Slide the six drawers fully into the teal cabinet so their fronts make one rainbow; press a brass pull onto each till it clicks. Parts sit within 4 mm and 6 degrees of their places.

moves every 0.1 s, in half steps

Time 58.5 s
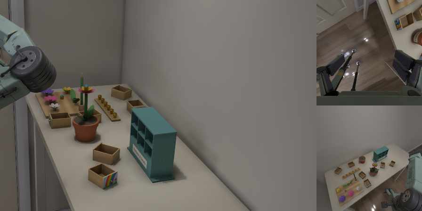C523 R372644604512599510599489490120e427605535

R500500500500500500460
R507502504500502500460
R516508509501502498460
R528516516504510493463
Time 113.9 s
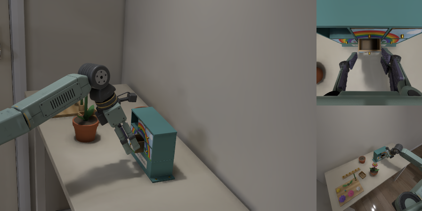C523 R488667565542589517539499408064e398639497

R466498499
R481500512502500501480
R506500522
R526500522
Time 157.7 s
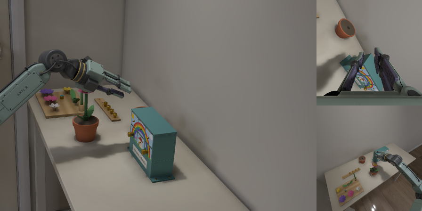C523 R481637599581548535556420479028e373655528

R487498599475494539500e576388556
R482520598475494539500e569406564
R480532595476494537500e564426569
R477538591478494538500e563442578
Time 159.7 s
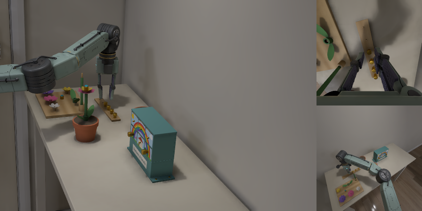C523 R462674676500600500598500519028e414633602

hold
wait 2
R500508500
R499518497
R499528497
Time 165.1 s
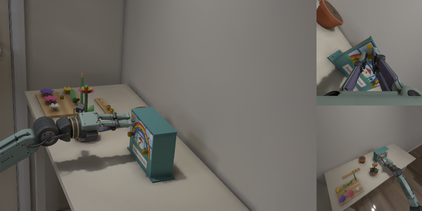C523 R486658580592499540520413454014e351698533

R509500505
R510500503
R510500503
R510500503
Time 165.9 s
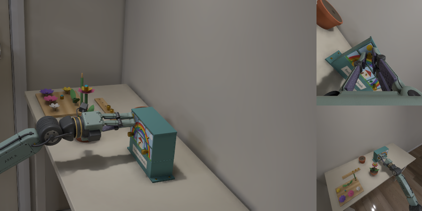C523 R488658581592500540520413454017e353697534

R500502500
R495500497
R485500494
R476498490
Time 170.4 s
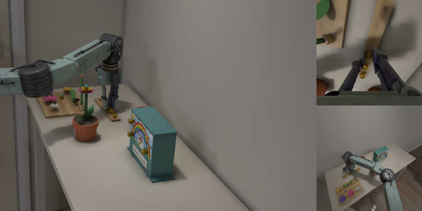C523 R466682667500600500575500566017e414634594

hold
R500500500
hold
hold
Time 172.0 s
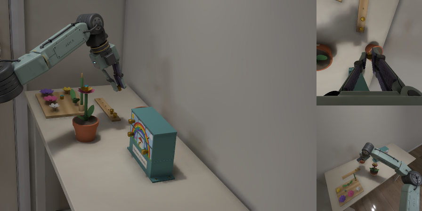C523 R476647633544588519571454554013e399624558

R514450409522508462500e430530397
R508460407521506464500e430544406
R503468403521506464500e423558409
R498474400522506462500e418574415
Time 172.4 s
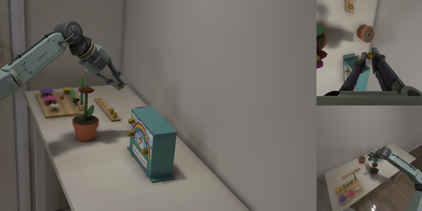C523 R477638612567568529556428540013e383633537

R493484401524506463500e415588427
R488496401523504465500
R491510400523504465500e410618452
R497522401524504463500e412630472
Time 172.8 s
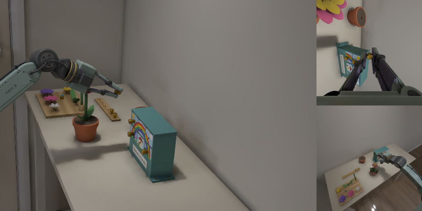C523 R475638590583542536535409524013e364655523

R507542412526502464500e424638495
R517558419526502464500
R526574432522502466500
R533582443520502470500e463616543
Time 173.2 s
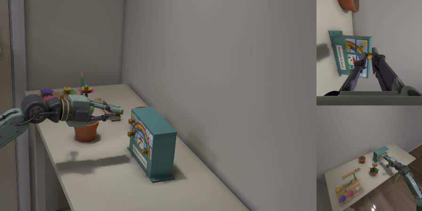C523 R479651574591512540510401507013e349685525

R538588450516502477500
R539584458511502485500
R535570467
R532552481501500498500
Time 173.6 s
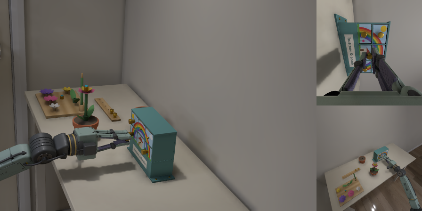C523 R487667566592500540500400500013e347700534

R527530493e516504509
R521510503e515494502
R511500504e508494498
Re503498499
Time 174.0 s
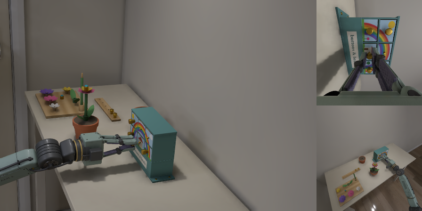C523 R491670566592500540500400500013e350700535

hold
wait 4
R502500501
R505500503
R508500502500498500500
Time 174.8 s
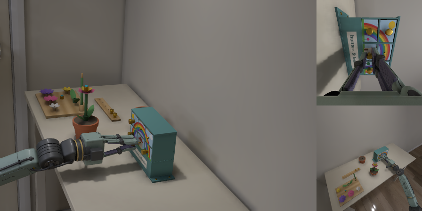C523 R492670566592500540500400500013e350700535

R510500503
R510500503
R509500505
R509500505
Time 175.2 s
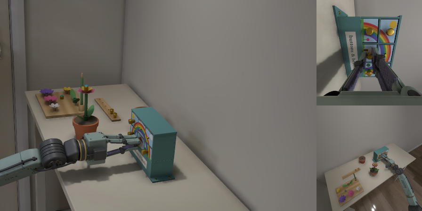C523 R494670567591500541500400500013e352700535

R510500503
R506500501
hold
hold
R502500501500500500514
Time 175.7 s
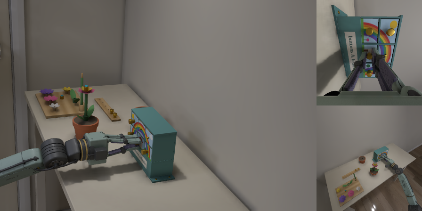C523 R494670567591500541500400500013e353699535

hold
R500502500
R495500497
R484500491
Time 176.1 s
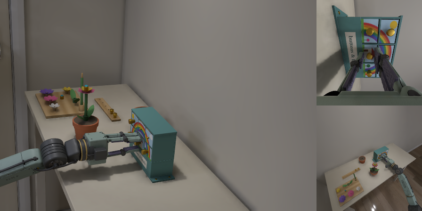C523 R494670567591500541500400500028e353700535

R473498487e476502490
R460494486497500501500
R452484491495500504500
R458462513491500508500
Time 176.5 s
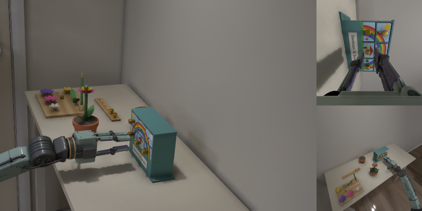C523 R485668565592503540502400502028e346700533

R470438536483500513500
R482426554473498523500
R488420560464496530500e548360449
R492422565460492532500e560338461
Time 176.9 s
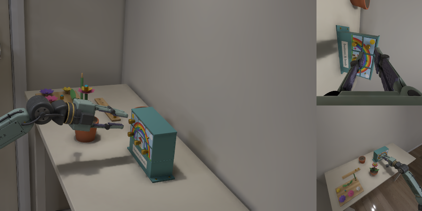C523 R481652576588528538519405524028e350680524

R492430569459490534500e568334482
R493448579461490535500e573348506
R494460587461488535500e578356529
R495480592462486533500e578376545
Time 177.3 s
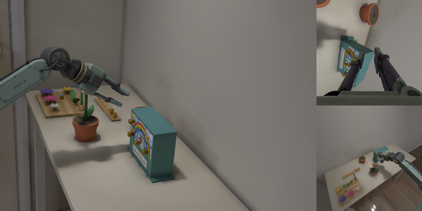C523 R480641594573560532538424553028e366646524

R494496598464482534500e580390561
R493520595464482537500e583414576
R495528596466480538500e587426590
R491536594468480539500
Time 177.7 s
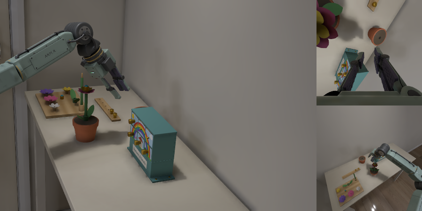C523 R478645614549584522546453575028e384626540

R489540591469478537500
R488544588471478538500
R486548587472476539500e571484617
R485550586478478538500e560496616
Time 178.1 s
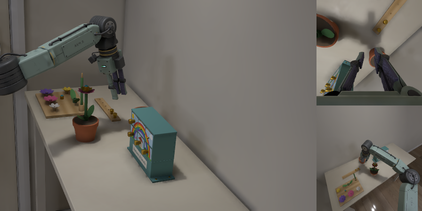C523 R475655633520598509541484590028e400620563

R481554588482478536500e554510617
R480560590486482529500e544520607
R479562587490490517500e531524583
R482554575495496509500
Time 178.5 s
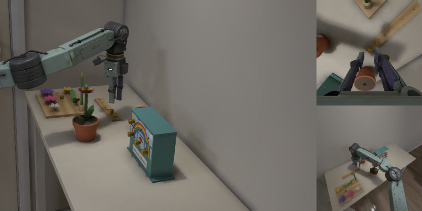C523 R471668652500600500533500594028e410624586

R486544559
R493534533
R496524514
R500512504
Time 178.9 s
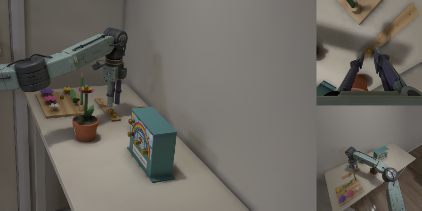C523 R470674659500600500533500594028e412628591

hold
hold
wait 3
R500508500
R500518500
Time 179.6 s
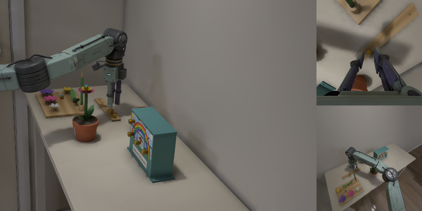C523 R470675659500600500533500594028e412629591

R501526498
R499528497
R498524499e502506497
R500516500500498500472
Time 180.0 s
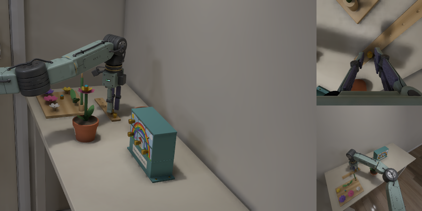C523 R469680659500600500533500594028e412631589

R500508500
R500506500500500500500
hold
hold
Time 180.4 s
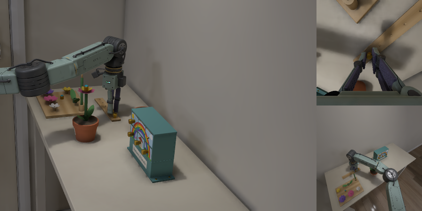C523 R470682659500600500532500595014e412632589

hold
hold
R500488500
R500470500
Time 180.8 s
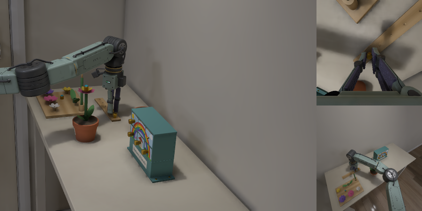C523 R470681659500600500532500595014e412631589

R500448496501500498500
R503430488502502497500e490462494
R512418463505508487500
R518416441510514478500
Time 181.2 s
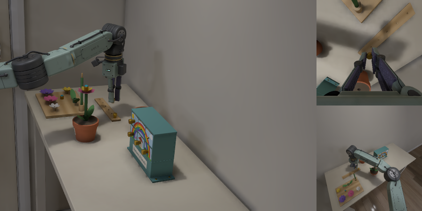C523 R471667655505600502535497594014e410624587

R520424430517518471500
R521432429520520465500e453476394
R520438426524522463500e445484392
R519440423525524461500e441496394
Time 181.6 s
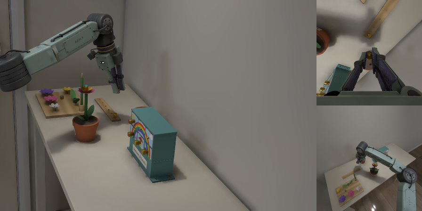C523 R475651640531594513544473586014e401619565

R515448418528522463500e435512393
R512454416530520464500
R507462412531520463500
R504468410533518464500e423554406
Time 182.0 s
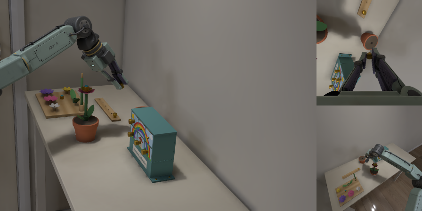C523 R478641621559577525545443569014e385624542

R501474410533516466500e419568413
R500478405536516466500e415586420
R498488404536514466500e417600436
R499498402538512467500
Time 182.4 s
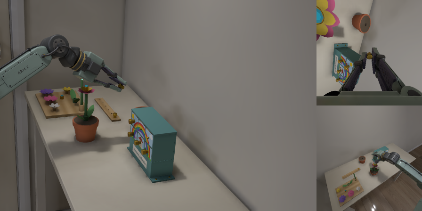C523 R477636601579551534534418546014e368642525

R505510404538510467500
R512520408540508468500e432638486
R519540416539506469500e443638506
R526554423536504470500e454636524
